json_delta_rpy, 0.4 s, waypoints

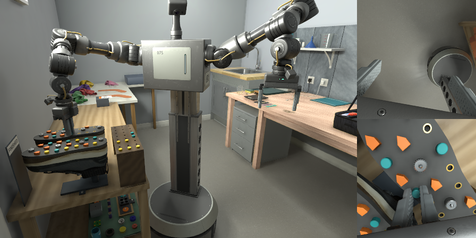R 577 -309 201, 0 1 -100, -97 -25 0, 13. L 366 516 328, 0 0 -100, 0 -100 0, 110. Base. Camera 1236 421 569, -89 -31 -34, -33 95 -1

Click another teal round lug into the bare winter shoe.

{"right": {"position": {"x": 0.1, "y": 0.2, "z": 1.9}, "grip": 0.25}, "left": {"position": {"x": 0.1, "y": 0.0, "z": -0.1}}, "base": {"forward": 0.1, "left": 0.0, "turn_left": 0.0}}
